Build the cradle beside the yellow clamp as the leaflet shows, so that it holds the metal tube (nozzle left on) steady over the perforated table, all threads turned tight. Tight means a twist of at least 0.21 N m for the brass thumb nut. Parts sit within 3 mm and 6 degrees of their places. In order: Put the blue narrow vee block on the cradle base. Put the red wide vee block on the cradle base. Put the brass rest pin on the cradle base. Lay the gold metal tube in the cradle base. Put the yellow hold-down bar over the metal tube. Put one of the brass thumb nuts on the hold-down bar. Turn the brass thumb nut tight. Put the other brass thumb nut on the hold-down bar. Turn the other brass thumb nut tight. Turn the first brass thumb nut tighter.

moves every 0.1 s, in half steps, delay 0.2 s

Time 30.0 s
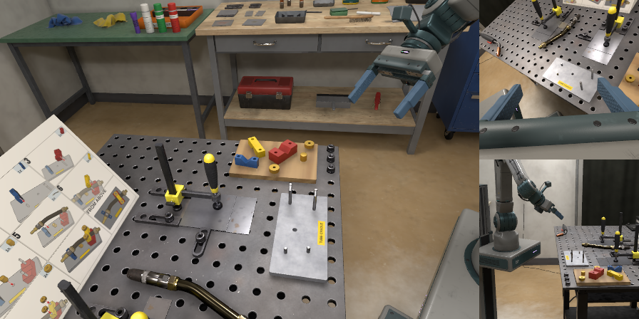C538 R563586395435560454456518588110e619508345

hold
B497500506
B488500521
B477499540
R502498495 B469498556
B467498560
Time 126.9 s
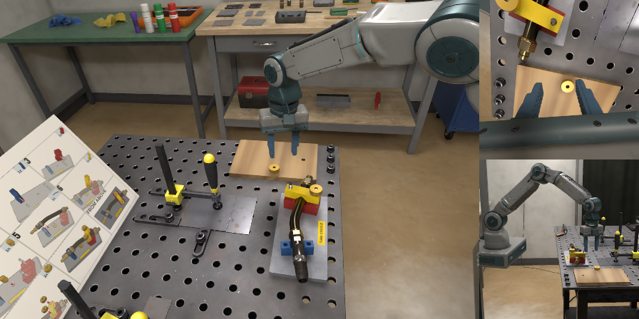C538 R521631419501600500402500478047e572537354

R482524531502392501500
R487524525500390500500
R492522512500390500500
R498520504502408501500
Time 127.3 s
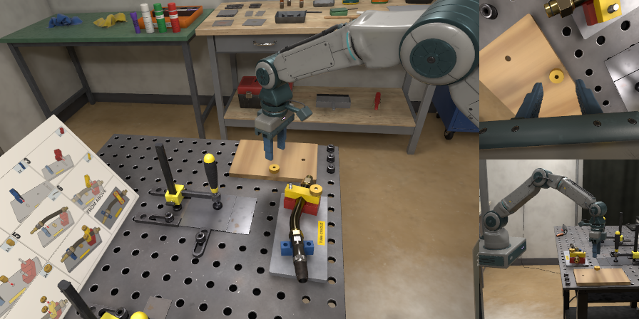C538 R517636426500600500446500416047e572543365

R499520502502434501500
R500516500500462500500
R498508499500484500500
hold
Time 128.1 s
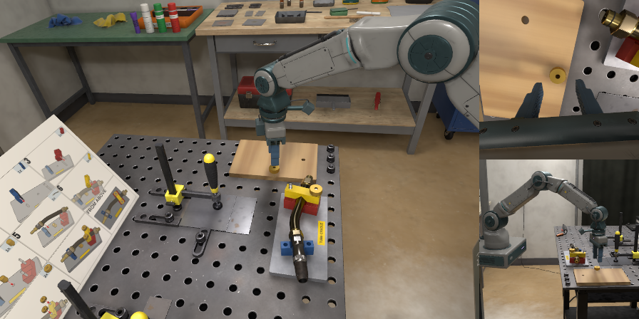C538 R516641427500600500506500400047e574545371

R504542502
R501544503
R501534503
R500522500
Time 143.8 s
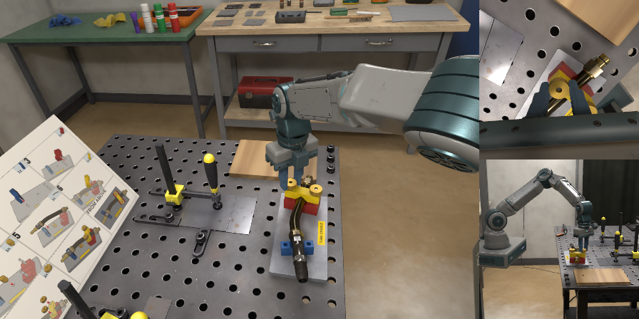C538 R524638396500600500590500544028e557546322

R502496501500476500514
R502494501500432500500
R500496500500398500500e522474520
R500498500502386501500
R500500500502384501500
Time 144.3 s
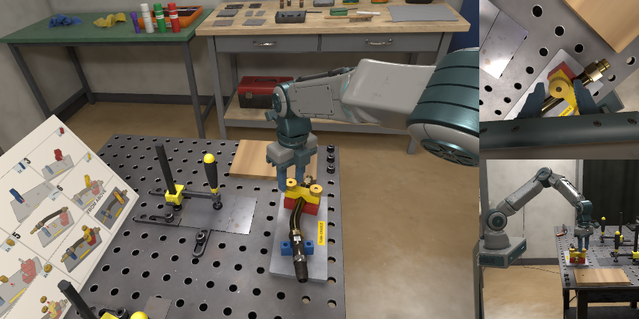C538 R524637396500600500579500562042e559543323

R500498500500386500500
R500498500500386500500
R500498500502384501500
R501500498502384501500
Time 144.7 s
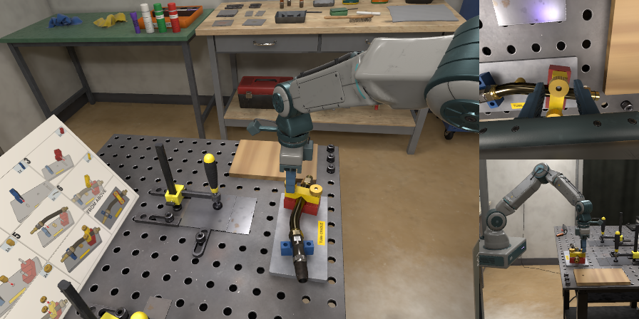C538 R524637396500600500518500598042e564538329

R500500500500386500500
R500500500501386498500
R500500500502386501500e518488523
R500498500500386500500
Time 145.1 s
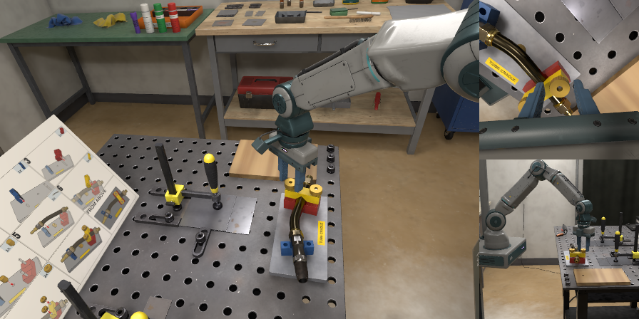C538 R524637396500600500440500580042e570533335

R500500500500386500500
R500500500500384500500
R500500500502384501500
R500500500503386499500
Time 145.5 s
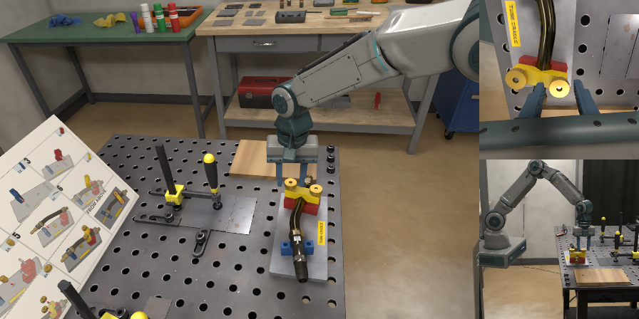C538 R524637396500600500400500500042e574531341

R500500500503386499500
R500498500500386500500
R500500500500386500500
R500500500500386500500
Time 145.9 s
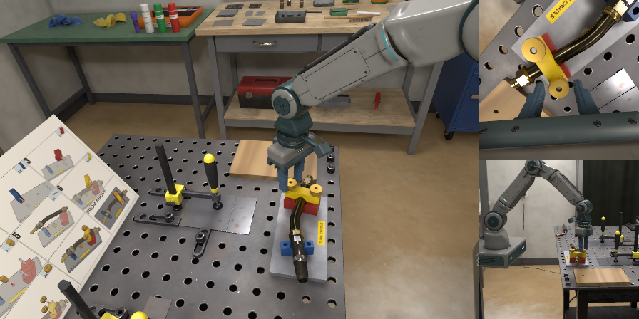C538 R524637396500600501433501426042e578529347

R500500500503384499500
R502500501503384499500
R500500500500386500500
R500500500500386500500
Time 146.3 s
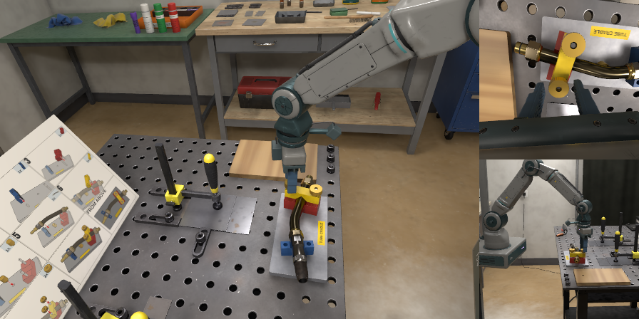C538 R524637396500600500509500400042e582528353

R500502500501386498500
R500502500503386499500
R500502500500386500500
R500500500500386500500
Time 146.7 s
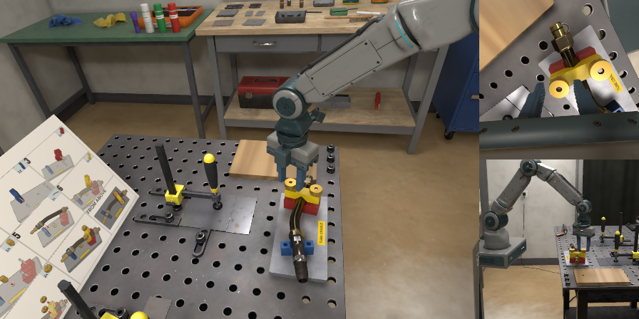C538 R524637396500600500573500432042e586528359

R500502500500384500500e514504524
R500502500500384500500
R500502500501386498500
R501500503502406501479
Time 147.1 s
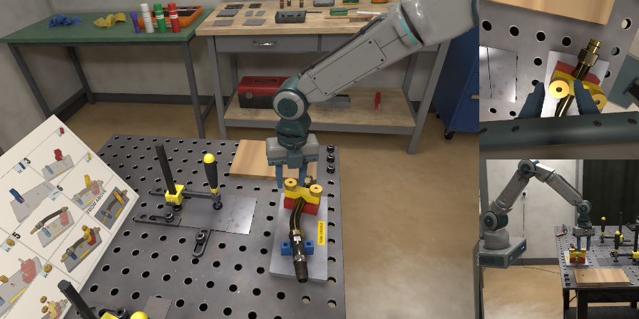C538 R524638396500600500598500518042e590528364

R500500500500442500500
R501500498500498500500
R500500500500558500500
R500500500500596500500
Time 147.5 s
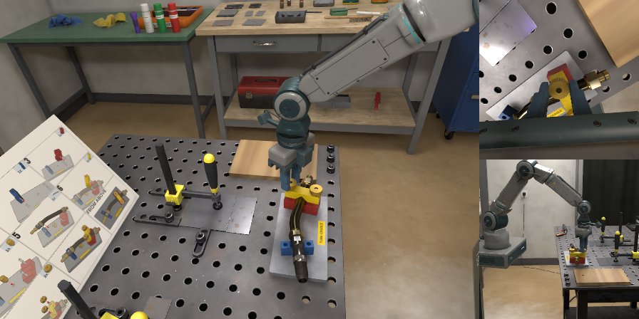C538 R524638396500600500569500572029e592529369

R500500500499608502500
R500500500499610502490
R500500500499610502500
R500500500499610502500
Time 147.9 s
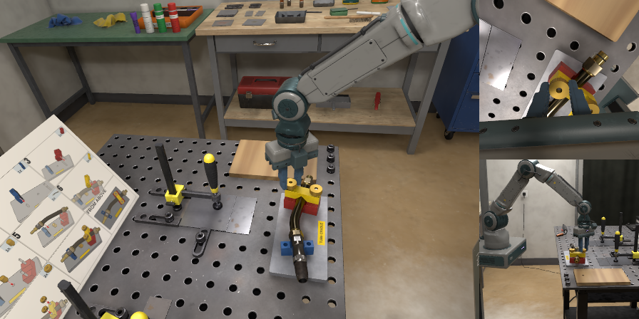C538 R524638396500600500596500527027e590529365

R500500500499610502500
R500498500499608502500
R500498500499608502500
R500498500499610502500e481498470
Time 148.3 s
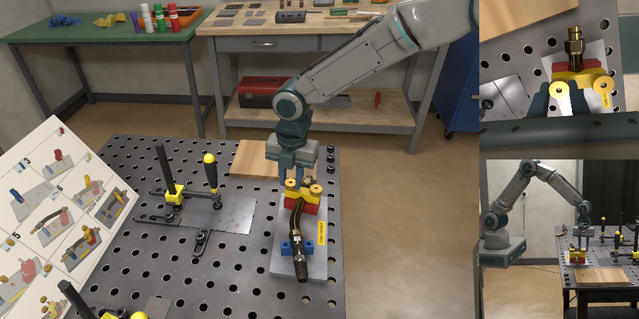C538 R524638396500600500587500451027e586528359

R500498500499610502500
R500498500499608502500
R500498500500608500500
R500498500500610500500
